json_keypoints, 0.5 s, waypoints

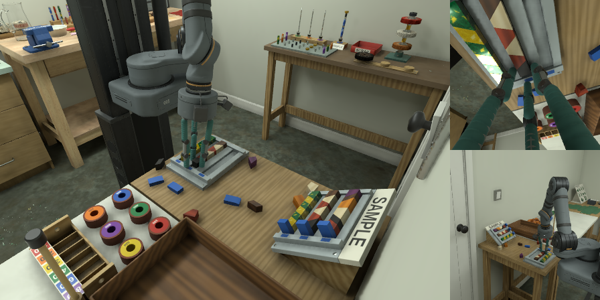R 358 -109 39, 2 -20 -98, 93 36 -6, 34. Base. Camera 829 -522 531, -52 61 -59, 76 64 -1
{"arm": {"points": [356.4, -84.4, 156.3, 333.1, -118.6, 40.4, 383.6, -99.0, 37.2]}, "base": [0.0, 0.0, 0.000]}

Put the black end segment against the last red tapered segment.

{"arm": {"points": [356.3, -84.5, 165.0, 331.5, -119.3, 49.2, 385.2, -98.4, 45.8]}, "base": [0.0, -0.1, 0.000]}
